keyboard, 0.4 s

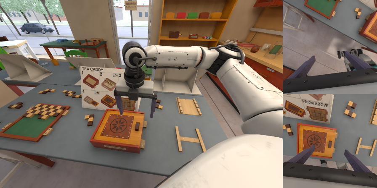R -22 345 276, 0 100 1, 99 0 -13, 128. L -480 219 -9, 0 100 0, 88 0 48, 128. Base. Head -29 40. Camera 536, 0 64 77, 100 0 0

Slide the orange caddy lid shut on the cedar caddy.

esc
